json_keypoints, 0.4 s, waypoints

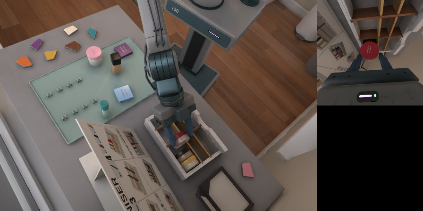R 638 280 113, 22 61 -76, -95 32 -1, 52. Camera 904 291 721, -44 -18 -88, -60 78 14
{"arm": {"points": [612.4, 206.0, 203.8, 672.7, 268.0, 113.0, 604.1, 291.3, 112.3]}}

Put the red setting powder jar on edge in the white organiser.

{"arm": {"points": [614.7, 213.2, 200.1, 671.1, 276.2, 109.0, 610.3, 296.8, 108.3]}}
